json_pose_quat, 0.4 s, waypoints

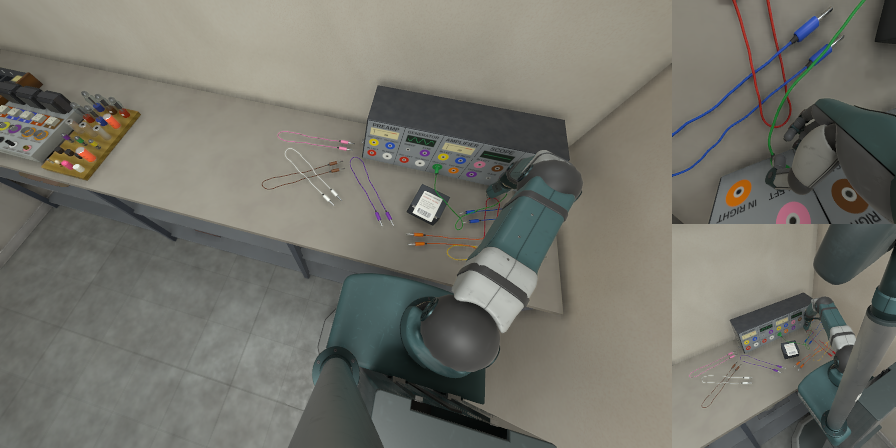R 696 -323 910, 53 -65 -55, -11 59 -80, 14, tips 17 27 107, 17 67 108, 6 44 74. Base. Camera -2 188 1778, 40 11 -91, 26 -96 0
{"arm": {"position": [0.696, -0.323, 0.910], "rotation": [0.223, -0.169, 0.864, -0.419], "gripper": 0.014, "thumb": [0.017, 0.027, 0.107], "index": [0.017, 0.067, 0.108], "middle": [0.006, 0.044, 0.074]}, "base": [0.000, 0.000, 0.000]}

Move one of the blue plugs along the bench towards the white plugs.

{"arm": {"position": [0.649, -0.319, 0.926], "rotation": [0.209, -0.068, 0.882, -0.416], "index": [0.017, 0.068, 0.108], "middle": [0.006, 0.043, 0.073]}}
